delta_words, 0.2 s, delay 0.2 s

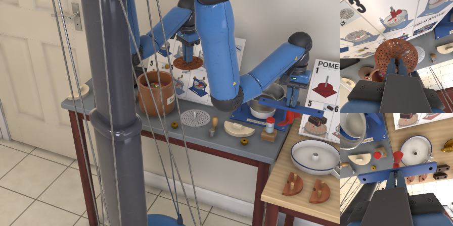R 400 878 1349, 0 100 -1, 90 0 -43, 9. L 49 878 1698, 1 100 -1, 51 -1 -86, 11. Base. Camera 1087, -2 56 83, 100 3 0

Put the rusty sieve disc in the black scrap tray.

R up 1 tipaway 0 close 9 L left 90 down 2 away 54 ccw 6 close 11 B500500500
